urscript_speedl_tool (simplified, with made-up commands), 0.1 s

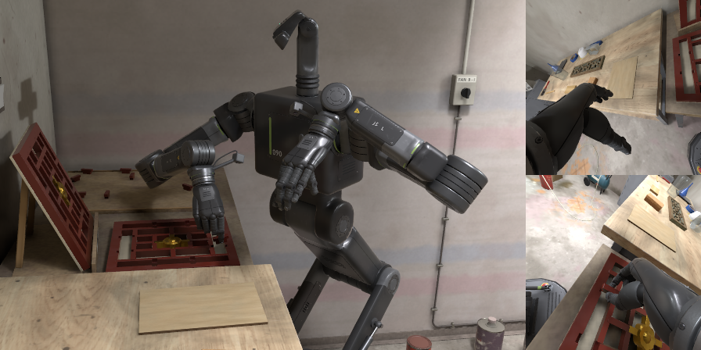R -99 597 1367, 14 98 13, 19 10 -98, 0, tips 15 37 124, 16 59 125, 7 45 63, -10 42 56, -22 42 51. L 82 417 1180, 0 100 0, 70 0 72, 96, tips 15 12 123, 21 -106 124, 4 -106 125, -13 -107 122, -28 -104 102. Base. Camera 1497, 1 30 95, 100 -2 0

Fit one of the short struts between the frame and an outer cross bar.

right: speedl(in_tool([-0.007, -0.013, 0.009, 0.11, 0.04, 0.15]), a=5)
right: rq_move(254)
right: set_thumb([0.000, 0.000, 0.000])
right: set_index([0.000, 0.000, 0.000])
right: set_middle([0.000, 0.000, 0.000])
right: set_ring([0.000, 0.000, 0.000])
right: set_little([0.000, 0.000, 0.000])
left: speedl(in_tool([0.000, 0.000, 0.000, 0.00, 0.00, 0.00]), a=5)
left: rq_move(0)
left: set_thumb([0.000, 0.000, 0.000])
left: set_index([0.000, 0.000, 0.000])
left: set_middle([0.000, 0.000, 0.000])
left: set_ring([0.000, 0.000, 0.000])
left: set_little([0.000, 0.000, 0.000])
set_base([0.000, 0.000, 0.00])
